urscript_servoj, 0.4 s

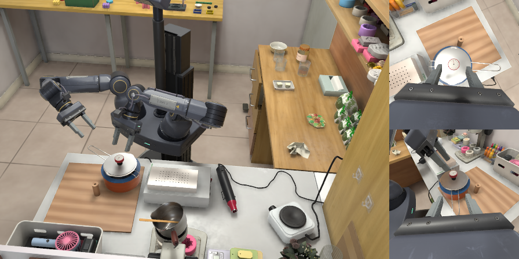R joints 41 72 103 97 128 -68 -31, 461 -18 204, 1 83 -56, 100 -2 0, 55. L joints 47 42 103 114 -76 87 -115, 442 152 194, 50 -2 -87, -4 -100 0, 58. Torso joints 360. Base. Camera 1174 931 1165, -66 -39 -65, -54 84 3
servoj([0.7176, 1.2546, 1.7961, 1.7001, 2.2274, -1.1871, -0.5388]) # right
rq_move(128) # right
servoj([0.8157, 0.7416, 1.7938, 1.9874, -1.3326, 1.5143, -2.0077]) # left
rq_move(120) # left
set_torso([0.360])
set_base([0.000, 0.000, 0.0000])

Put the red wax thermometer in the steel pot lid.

servoj([0.7170, 1.2542, 1.7961, 1.6990, 2.2276, -1.1878, -0.5387]) # right
servoj([0.8379, 0.6548, 1.9472, 1.8974, -1.2006, 1.6305, -2.0537]) # left
set_base([0.000, 0.000, 0.0001])
